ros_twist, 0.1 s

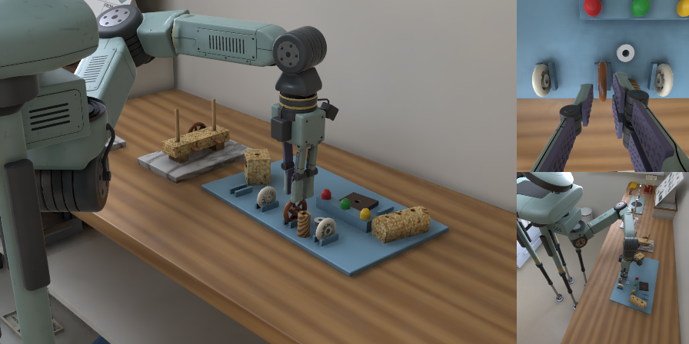R 604 -92 83, 0 0 -100, 0 -100 0, 21. Base. Camera -169 -967 632, 56 72 -41, 79 -62 1

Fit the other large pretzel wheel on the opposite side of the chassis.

twist: {linear: {x: 0.000, y: -0.002, z: -0.021}, angular: {x: 0.00, y: 0.00, z: 0.00}}
gripper: {position: 0.021}
cmd_vel: {linear: {x: 0.000, y: 0.000}, angular: {z: 0.00}}
